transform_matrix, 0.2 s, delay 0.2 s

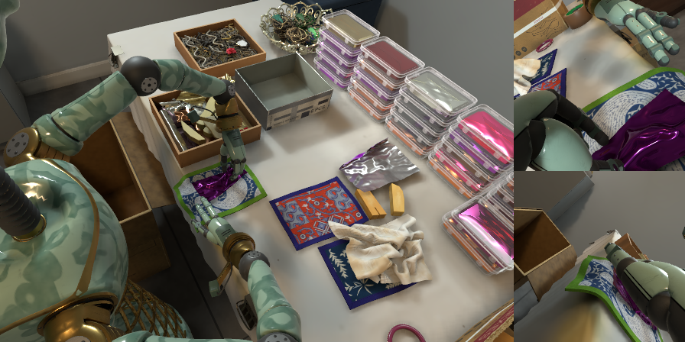R 329 3 750, 5 33 -94, -4 94 33, 24, tips 47 87 62, 22 119 84, 4 128 86. L 427 135 777, -25 -4 -97, -16 99 0, 9, tips 13 -24 104, 13 -56 105, 5 -36 61. Camera 192 -335 1476, 34 50 -79, 87 -50 6
right matrix: -0.998 -0.039 0.055 0.329 -0.019 0.943 0.332 0.003 -0.064 0.330 -0.942 0.750; gripper: 0.024; thumb: 0.047 0.087 0.062; index: 0.022 0.119 0.084; middle: 0.004 0.128 0.086
left matrix: -0.954 -0.156 -0.255 0.427 -0.151 0.988 -0.039 0.135 0.258 0.001 -0.966 0.777; gripper: 0.009; thumb: 0.013 -0.024 0.104; index: 0.013 -0.056 0.105; middle: 0.005 -0.036 0.061

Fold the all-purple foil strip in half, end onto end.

right matrix: -0.997 -0.072 0.042 0.374 -0.053 0.932 0.358 0.037 -0.065 0.355 -0.933 0.747; thumb: 0.046 0.088 0.062; index: 0.022 0.121 0.081; middle: 0.003 0.128 0.086
left matrix: -0.974 -0.155 -0.163 0.444 -0.154 0.988 -0.020 0.140 0.165 0.005 -0.986 0.830; gripper: 0.026; thumb: 0.013 -0.012 0.104; index: 0.013 -0.066 0.105; middle: 0.005 -0.036 0.062
